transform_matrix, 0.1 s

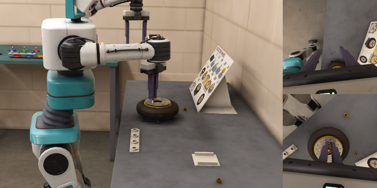R 418 52 947, 0 0 -100, 83 56 0, 12. L 390 337 1151, 0 0 -100, 100 6 0, 76. Base. Camera -3 -1583 1486, 21 93 -30, 98 -21 2
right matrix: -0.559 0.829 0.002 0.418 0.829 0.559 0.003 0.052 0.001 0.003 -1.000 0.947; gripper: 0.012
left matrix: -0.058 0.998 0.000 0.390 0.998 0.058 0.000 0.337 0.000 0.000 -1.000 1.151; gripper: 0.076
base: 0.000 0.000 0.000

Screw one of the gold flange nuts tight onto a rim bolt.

right matrix: -0.105 0.995 0.000 0.418 0.995 0.105 0.001 0.051 0.001 0.000 -1.000 0.946; gripper: 0.000
left matrix: -0.058 0.998 0.000 0.390 0.998 0.058 0.000 0.336 0.000 0.000 -1.000 1.151
